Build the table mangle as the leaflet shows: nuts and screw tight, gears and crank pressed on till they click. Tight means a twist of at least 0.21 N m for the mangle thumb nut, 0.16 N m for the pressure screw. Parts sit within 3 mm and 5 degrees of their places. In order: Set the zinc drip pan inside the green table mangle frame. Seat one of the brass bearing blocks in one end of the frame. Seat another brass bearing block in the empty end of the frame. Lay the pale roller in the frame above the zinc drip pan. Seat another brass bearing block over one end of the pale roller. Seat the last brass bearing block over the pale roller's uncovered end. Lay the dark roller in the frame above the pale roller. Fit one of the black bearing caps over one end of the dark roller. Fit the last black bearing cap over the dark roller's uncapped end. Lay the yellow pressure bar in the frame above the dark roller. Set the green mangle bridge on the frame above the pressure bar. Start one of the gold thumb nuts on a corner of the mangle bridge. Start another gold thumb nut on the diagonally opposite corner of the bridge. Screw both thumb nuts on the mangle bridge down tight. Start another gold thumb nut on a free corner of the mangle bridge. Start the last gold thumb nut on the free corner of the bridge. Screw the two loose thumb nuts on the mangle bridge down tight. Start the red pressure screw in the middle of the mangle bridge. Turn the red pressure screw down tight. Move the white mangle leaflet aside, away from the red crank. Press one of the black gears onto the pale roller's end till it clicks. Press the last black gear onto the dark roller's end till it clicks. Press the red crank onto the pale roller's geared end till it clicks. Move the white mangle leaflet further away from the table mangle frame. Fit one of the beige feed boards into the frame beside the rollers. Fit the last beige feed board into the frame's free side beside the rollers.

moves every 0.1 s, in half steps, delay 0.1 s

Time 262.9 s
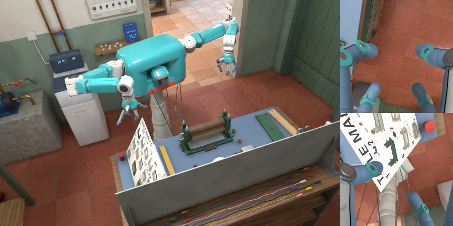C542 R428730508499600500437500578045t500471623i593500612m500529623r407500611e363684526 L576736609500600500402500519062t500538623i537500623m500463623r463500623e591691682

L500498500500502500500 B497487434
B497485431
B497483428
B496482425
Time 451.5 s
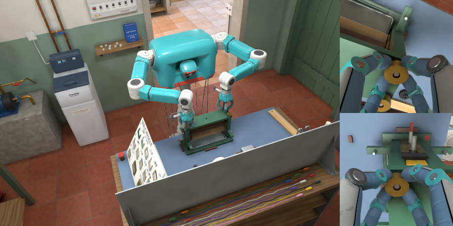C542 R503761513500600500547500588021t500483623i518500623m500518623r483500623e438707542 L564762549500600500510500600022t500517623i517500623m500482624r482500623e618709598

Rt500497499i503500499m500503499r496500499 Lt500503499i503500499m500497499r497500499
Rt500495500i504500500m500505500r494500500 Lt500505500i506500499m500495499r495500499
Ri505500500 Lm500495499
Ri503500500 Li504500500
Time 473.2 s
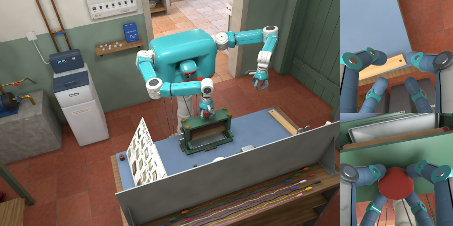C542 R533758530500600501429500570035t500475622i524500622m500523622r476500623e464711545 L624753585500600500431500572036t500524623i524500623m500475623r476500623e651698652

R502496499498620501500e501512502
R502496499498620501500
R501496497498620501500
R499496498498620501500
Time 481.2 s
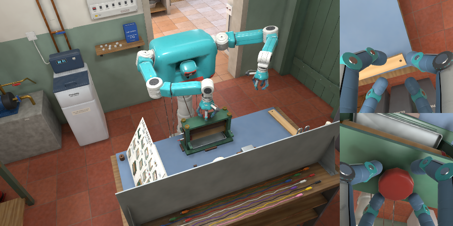C542 R533759530500600500400500507048t500469623i531500623m500531623r469500623e464710545 L624753585500600500431500572036t500524623i524500623m500475623r476500623e651698652

R499498503502380499500
R499498503499382498500
R501498502499382498500
R499496503502380499500
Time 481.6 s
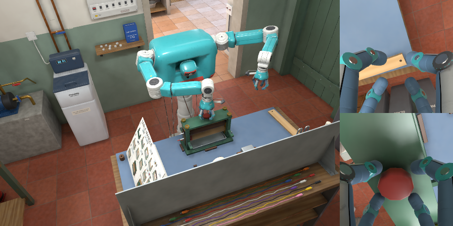C542 R533759530500600500431500428048t500469623i531500623m500531623r469500623e464710545 L624753585500600500431500572036t500524623i524500623m500475623r476500623e651698652

R499496503503380501500
R498498501500382500500
R500498500502380499500
R499496503502380499500
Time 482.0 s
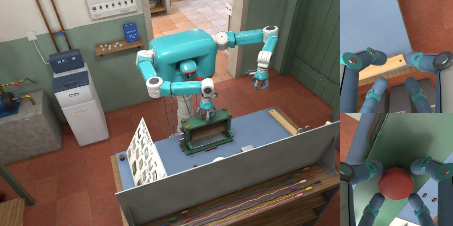C542 R533759530500600500512500401048t500469623i531500623m500531623r469500623e464709544 L624753585500600500431500572036t500524623i524500623m500475623r476500623e651698652

R499498503502380499500t500505500i495500500m500495500r505500500
R499498503500380500500
R501498502500408500500i495500500r505500500
R501496502500454500500t500505500i495500500m500495500r505500500
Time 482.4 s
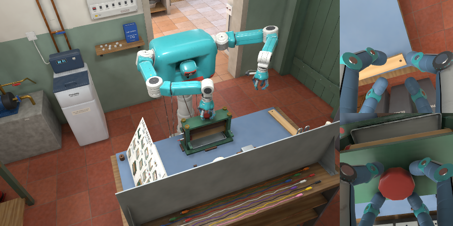C542 R533759530500600500585500447042t500473623i528500623m500528623r472500623e464708544 L624753585500600500431500572036t500524623i524500623m500475623r476500623e651698652

Rt500499500i497500500m500495500r505500500
Rt500503499i495500498m500496499r505500498
Rt500510496i486500494m500487495r514500494
R498498501500528500500t500517493i477500489m500479490r522500489
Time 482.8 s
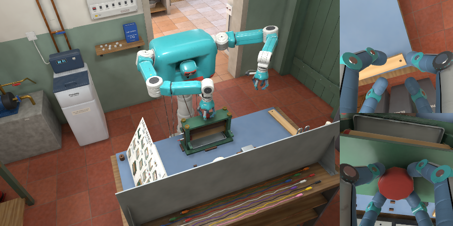C542 R534759530500600500594500466038t500473623i526500624m500525624r474500624e464708544 L624753585500600500431500572036t500524623i524500623m500475623r476500623e651698652

R498496501500574500500t500518492i475500488m500477488r524500488
R498496501498606501500e498510501
R499496503498618501500t500516493
R499496503498620501500m500478489
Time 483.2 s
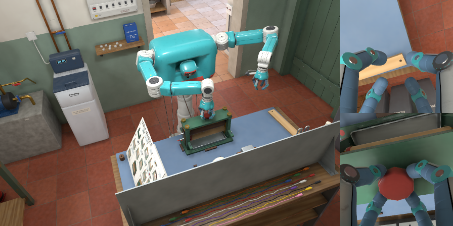C542 R533759530500600500569500427035t500475623i525500623m500524622r476500623e464709544 L624753585500600500431500572036t500524623i524500623m500475623r476500623e651698652

R499496503498620501500
R501496502498620501500
R501496502497620499500
R501496502497620499500
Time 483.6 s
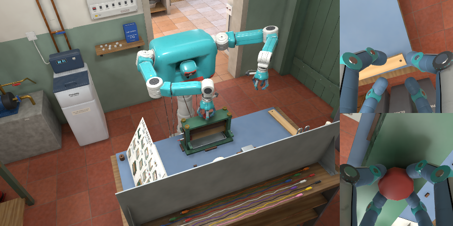C542 R533759530499600500498500400035t500475623i524500623m500524622r476500623e464710545 L624753585500600500431500572036t500524623i524500623m500475623r476500623e651698652

R501496502498620501500
R501496502498620501500
R501496502498620501500
R501496502498618501500
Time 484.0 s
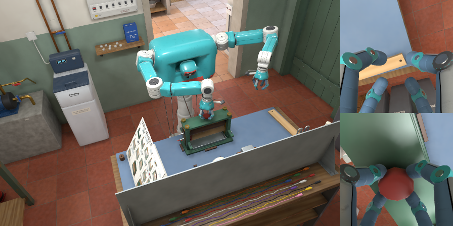C542 R533759530500600500415500448035t500475623i524500623m500524622r476500623e464710544 L624753585500600500431500572036t500524623i524500623m500475623r476500623e651698652

R501496502498618501500e504508501
R500496500498620501500
R500496500498620501500
R500496500498620501500
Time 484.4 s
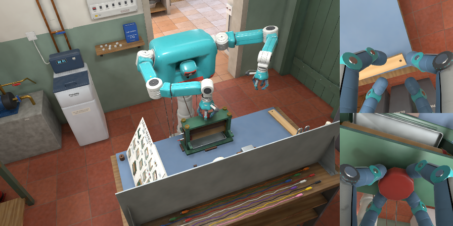C542 R533759530500600500405500532035t500475623i524500623m500524623r476500623e464711545 L624753585500600500431500572036t500524623i524500623m500475623r476500623e651698652

R500496500498620501500
R500496500498620501500
R500496500500620500500
R500496500500620500500e503512501
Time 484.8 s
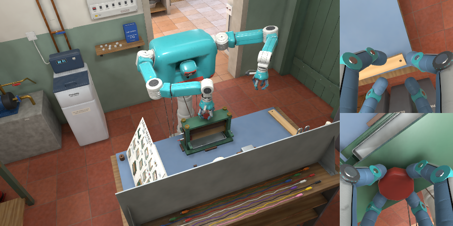C542 R533759530500600500465500594035t500476623i524500623m500524622r476500623e464712545 L624753585500600500431500572036t500524623i524500623m500475623r476500623e651698652

R500496500501620502500
R500496500499620503500
R500496500498620501500
R500496500498620501500t500508497i487500495m500488495r512500495
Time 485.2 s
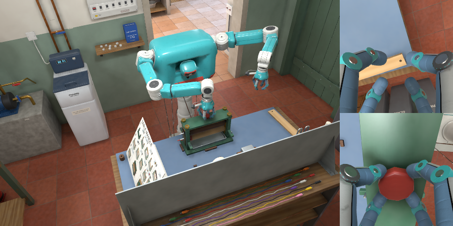C542 R533759530500600500551500586035t500475623i524500623m500524622r476500623e464714545 L624753585500600500431500572036t500524623i524500623m500475623r476500623e651698652

R500496500500620500500t500501500i499500500m500500501r500500501
R498496501500566500500t500499500i501500500m500501500r499500500
R498496501500472500500t500498500i502500500m500503500r497500500
R498498501500406500500t500497499i503500499m500503499r497500499
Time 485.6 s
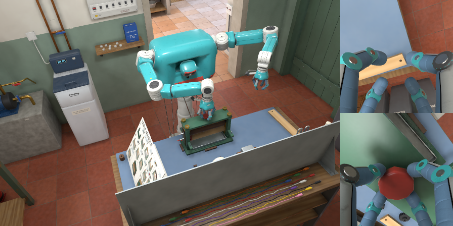C542 R533759530500600500596500529038t500474623i526500624m500525623r475500623e464715545 L624753585500600500431500572036t500524623i524500623m500475623r476500623e651698652

R499498503502384499500t500496500i503500500m500503500r496500500
R499498503502380499500t500498500i503500500r497500500
R501498502502380499500t500498500m500502500r497500500
R501496502500380500500t500499500i502500500m500502500
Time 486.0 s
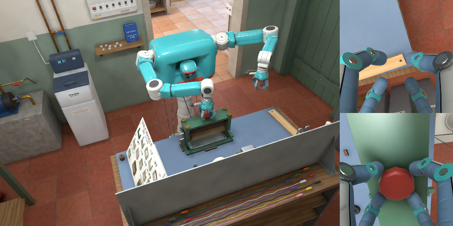C542 R533759530500600500548500588044t500471623i529500623m500528623r471500623e464713545 L624753585500600500431500572036t500524623i524500623m500475623r476500623e651698652

R499496503500380500500m500502500
R499496503502380499500t500499500e498502501
R499498503502382499500
R499498503502382499500m500501500
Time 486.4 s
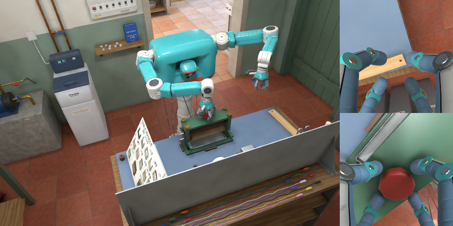C542 R533759530500600500462500592047t500470623i531500623m500530623r469500623e464712545 L624753585500600500431500572036t500524623i524500623m500475623r476500623e651698652

R498498501500380500500
R500498500500380500500
R501498502502380499500
R501496502502380499500
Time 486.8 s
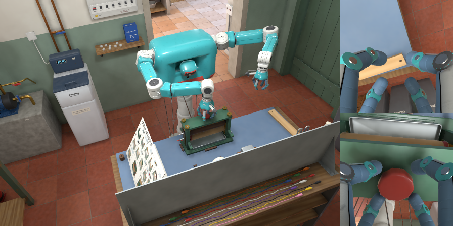C542 R533759530499600500404499529048t500469623i531500623m500531623r469500623e464711545 L624753585500600500431500572036t500524623i524500623m500475623r476500623e651698652

R499496503502380499500
R499496503502382499500
R499498503502382499500
R499498503502380499500
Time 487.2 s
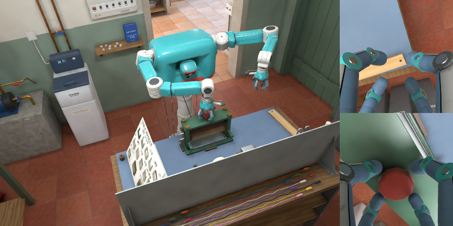C542 R533759530500600500417500444049t500469623i531500623m500531623r469500623e464710545 L624753585500600500431500572036t500524623i524500623m500475623r476500623e651698652

R499496503502380499500
R500496500502380499500
R500498500502380499500e498504501
R499498503502382499500
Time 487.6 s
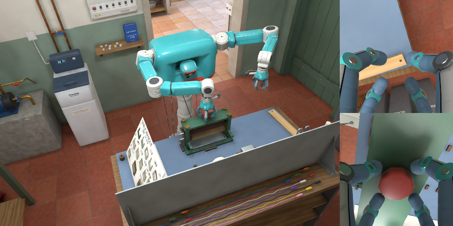C542 R533759530499600500491500400049t500469623i531500623m500531623r469500623e464709545 L624753585500600500431500572036t500524623i524500623m500475623r476500623e651698652

R499498503502382499500
R499496503499380498500t500507500i495500500m500495500r504500500
R499498503499380498500t500509500
R501498502500408500500t500504500i495500500r504500500
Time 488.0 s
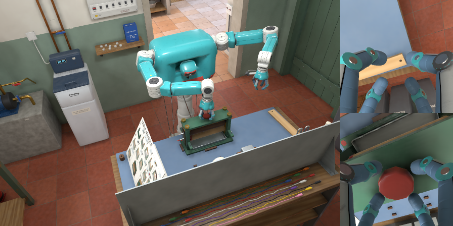C542 R533759530500600500571500430047t500470623i531500623m500531623r470500623e464709544 L624753585500600500431500572036t500524623i524500623m500475623r476500623e651698652

R500496500501454502500t500499500i495500500m500495500r504500500
R500496500i495500500m500495500r504500500
Ri499500500m500495500r504500500
Rt500503499i495500498m500496499r503500499
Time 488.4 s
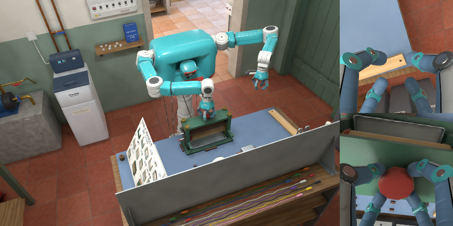C542 R533759530500600500594500465039t500473623i526500624m500526623r474500623e464708544 L624753585500600500431500572036t500524623i524500623m500475623r476500623e651698652

R499498503500526500500t500510497i485500494m500487495r512500495
R499498503500574500500t500513495i480500491m500482491r517500492
R498498501500608500500i481500492m500482492
R498498501497618499500
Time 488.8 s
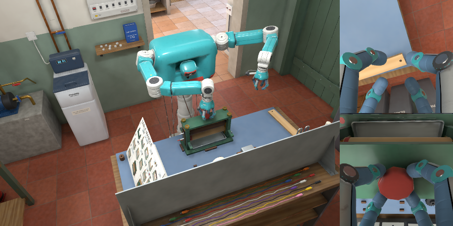C542 R533759530500600500582500443036t500475623i525500623m500524623r476500622e464708544 L624753585500600500431500572036t500524623i524500623m500475623r476500623e651698652

R499498503498620501500m500484493e498510501
R499496503498620501500r516500494
R499498503498620501500
R499498503498618501500
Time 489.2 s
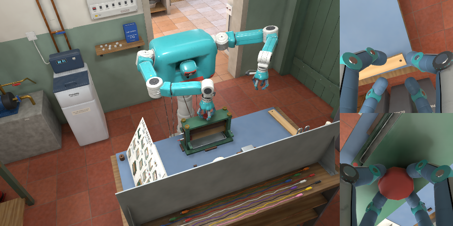C542 R533759530500600500509500400035t500475622i525500623m500524623r476500622e464710545 L624753585500600500431500572036t500524623i524500623m500475623r476500623e651698652

R499496503498618501500
R501496502498620501500r516500493
R501498502498620501500
R501498502498620501500
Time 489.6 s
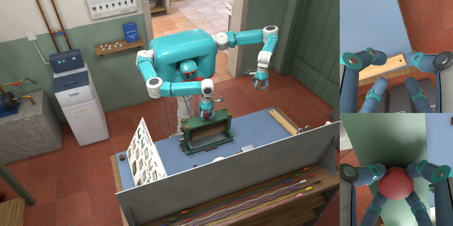C542 R533759530500600501429500430035t500475622i525500623m500524623r476500623e464710545 L624753585500600500431500572036t500524623i524500623m500475623r476500623e651698652

R501496502498620501500
R501496502498620501500e498510501
R500496500498620501500t500512495i480500491m500481491r519500492
R500496500498620501500t500514494i478500490m500479490r521500490
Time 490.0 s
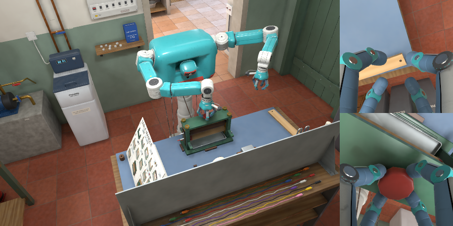C542 R533759530500600501401500511035t500475622i525500623m500524623r476500623e464711544 L624753585500600500431500572036t500524623i524500623m500475623r476500623e651698652

R500498500498620501500t500516493i476501488m500476488r523501488
R499498503500496500500
Rr524501488
Rm499477488r524501488
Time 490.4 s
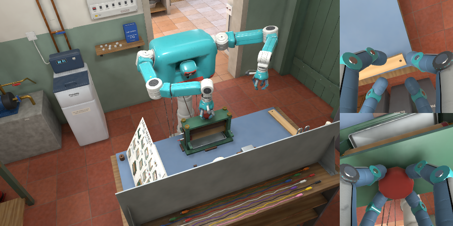C542 R533759530501600500420500560034t500476622i524500623m500524623r476500622e463711544 L624753585500600500431500572036t500524623i524500623m500475623r476500623e651698652

hold
hold
R501500502500512500500
R501500502498526501500
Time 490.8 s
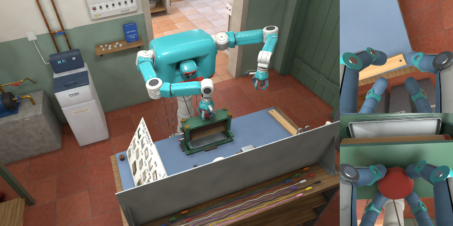C542 R533759530500600500414500552034t500476622i524500623m500524623r476500622e463711544 L624753585500600500431500572036t500524623i524500623m500475623r476500623e651698652

R501500502499534503500i477501489m499477488r524501488
R501500502501534502500i477501489m499477489r524501489
R501498502500522500500i477501489m499477489r523501489
Ri477501489m499477489r523501489
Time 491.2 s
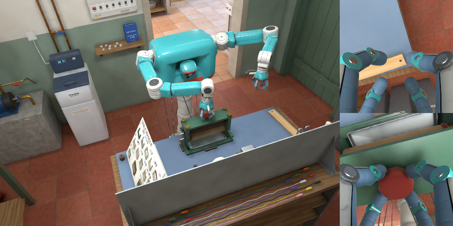C542 R533759530500600500427500569034t500476622i524500623m500524623r476500622e464711545 L624753585500600500431500572036t500524623i524500623m500475623r476500623e651698652

Ri477501489m498477489r523501489
Ri477501489m498477489r524501489
R501500502500504500500i477501489m498477489r523501489
R501500502500506500500i477502489m498477489r523502489
R501498502500510500500i477502489m498477489r523502489
R501498502500512500500i477502489m498477489r524502489
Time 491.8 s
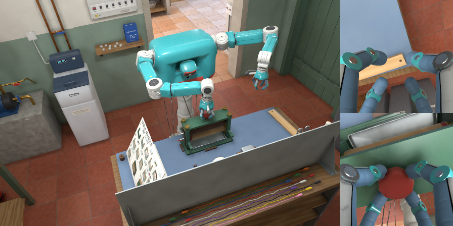C542 R533759530500600500429500570034t500476622i524500623m500524623r476500622e464711545 L624753585500600500431500572036t500524623i524500623m500475623r476500623e651698652

R501500502500512500500i477502489m498477489r524502489
Ri477502489m498477489r523502489
Ri477502489m498477489r523502489
Ri477502489m498477489r523502489
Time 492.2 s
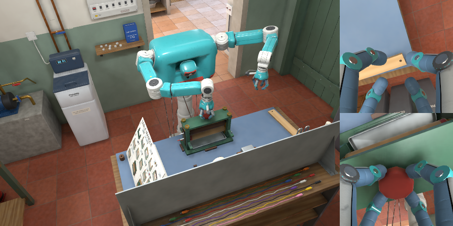C542 R533759530500600500433500574034t500476622i524500623m500524623r476500622e464711545 L624753585500600500431500572036t500524623i524500623m500475623r476500623e651698652

Ri477502489m498477489r523502489
Rt500511495i482502492m498482492r518502492
Rt500504499i494501498m499494498r506501498
Rt500499500i501500500m500501500r499500500
Rt500498500i502500500m500502500r498500500
Rt500497500i503500500m500503500r497500500
Rt500496500i503500500m500503500r497500500
Rr497500500
